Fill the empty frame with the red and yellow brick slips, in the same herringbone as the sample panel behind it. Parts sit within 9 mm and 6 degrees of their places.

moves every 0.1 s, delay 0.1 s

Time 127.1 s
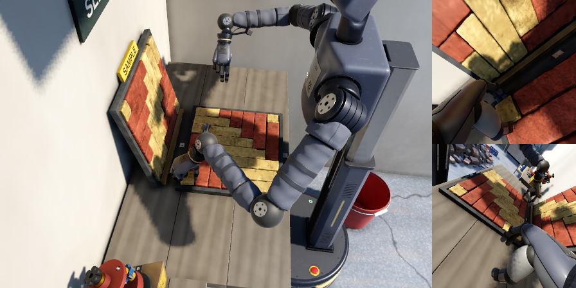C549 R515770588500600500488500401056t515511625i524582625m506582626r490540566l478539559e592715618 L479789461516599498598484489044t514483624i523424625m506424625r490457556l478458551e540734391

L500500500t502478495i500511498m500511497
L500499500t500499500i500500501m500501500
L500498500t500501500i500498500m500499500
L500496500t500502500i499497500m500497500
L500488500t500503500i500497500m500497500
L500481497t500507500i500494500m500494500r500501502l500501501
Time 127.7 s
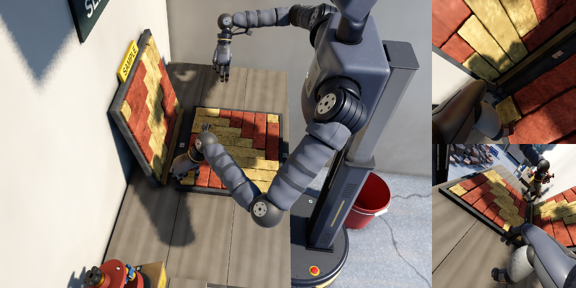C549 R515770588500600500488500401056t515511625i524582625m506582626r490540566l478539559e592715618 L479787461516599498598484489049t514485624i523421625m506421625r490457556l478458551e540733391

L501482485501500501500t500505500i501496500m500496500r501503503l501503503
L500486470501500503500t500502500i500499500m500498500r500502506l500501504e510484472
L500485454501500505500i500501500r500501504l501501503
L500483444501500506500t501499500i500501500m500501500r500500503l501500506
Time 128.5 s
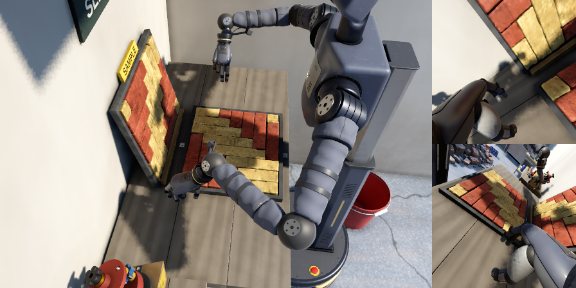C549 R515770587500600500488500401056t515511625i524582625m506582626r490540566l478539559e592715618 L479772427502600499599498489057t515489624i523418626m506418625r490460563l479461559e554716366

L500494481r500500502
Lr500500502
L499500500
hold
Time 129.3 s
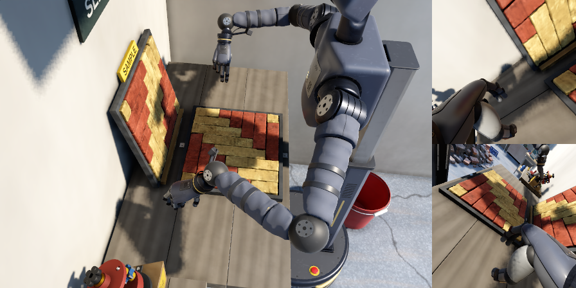C549 R515770587500600500488500401056t515511625i524582625m506582626r490540566l478539559e592715618 L479770421500600501599500489056t515489624i523418626m506418625r490460566l479460559e559708360

hold
hold
hold
hold
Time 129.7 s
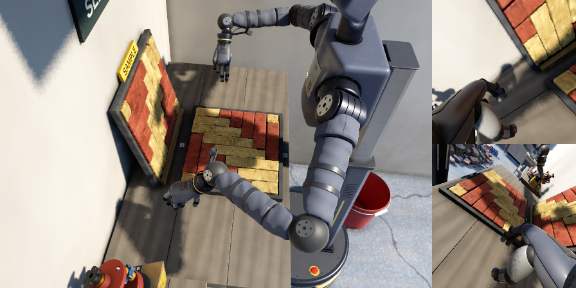C549 R515770588500600500488500401056t515511625i524582625m506582626r490540566l478539559e592715618 L479770421500600500599500489056t515489624i523418626m506418625r490460566l479460559e559708360

done
